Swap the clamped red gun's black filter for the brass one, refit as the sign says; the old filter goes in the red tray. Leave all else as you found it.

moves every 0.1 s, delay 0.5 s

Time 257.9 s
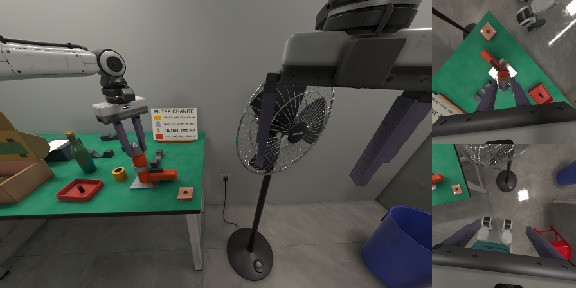C530 R535537295500600500595500468128e589484244 L431568355500600500453500412038e394501289

L500500500500471500462
L500500500500484500500
L500500500500493500500
hold
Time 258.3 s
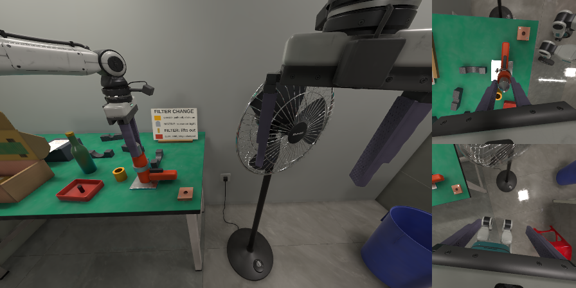C530 R535538295500600500595500468128e589484244 L431569355500600500542500409038e397496288

hold
hold
hold
hold
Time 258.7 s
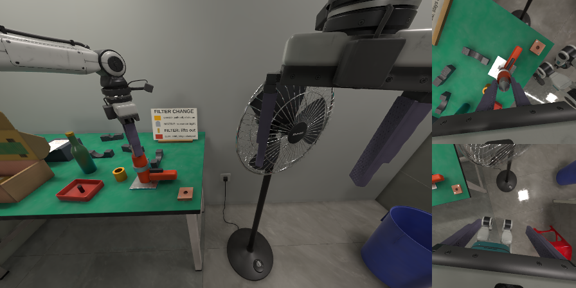C530 R535538295500600500595500468128e589484244 L431569355500600500566500425038e398495288

L500500500500511500500
L500500500500524500500
L500500500500539500500
L500500500500550500500
L500500500500554500500
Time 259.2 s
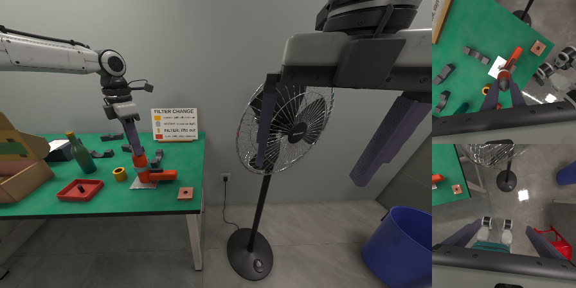C530 R535538295500600500595500468128e589484244 L431569355500600500567500426027e399494288

L500500500500554500500
L500500501500555500500
L500500501500555500500
L500500501500555500500
